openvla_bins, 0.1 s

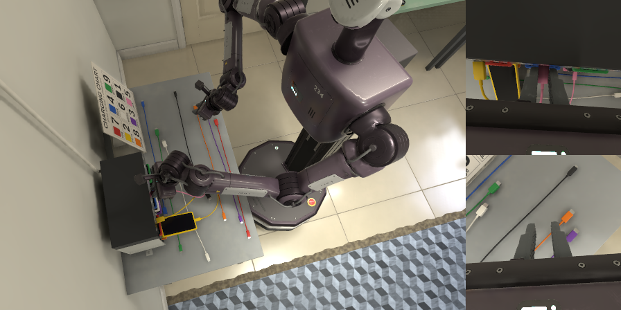R -140 -182 1285, -56 5 83, 44 -83 34, 21. L -255 120 1071, -46 44 77, -26 -90 35, 14. Base. Camera 1255, 4 -37 -93

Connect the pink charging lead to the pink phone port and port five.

127 129 128 128 128 128 49 130 128 129 128 128 128 18 128 128 128
